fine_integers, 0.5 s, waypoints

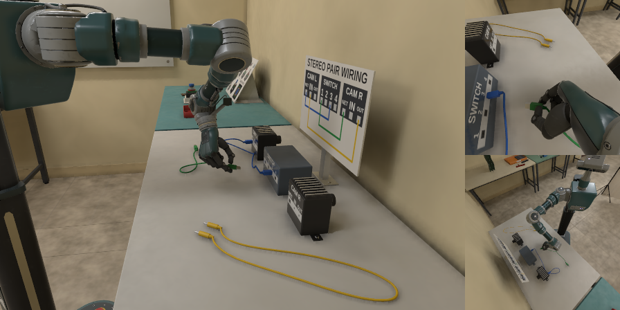R 461 -259 43, 41 -41 -81, -91 -29 -31, 0, tips 28 40 105, 21 59 126, 5 40 64, -10 38 59, -21 38 54. Base. Camera -256 -862 463, 72 59 -37, 64 -77 0
46120,-25885,4309,22895,-18294,9304,0,2808,3999,10539,2124,5939,12566,506,4026,6392,-970,3751,5853,-2137,3774,5425,0,0,0

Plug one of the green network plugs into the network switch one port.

46930,-25570,4725,25335,-18319,13101,0,2777,4289,10405,2103,5570,12494,504,4027,6383,-1026,3714,5917,-2037,3744,5488,0,1,0
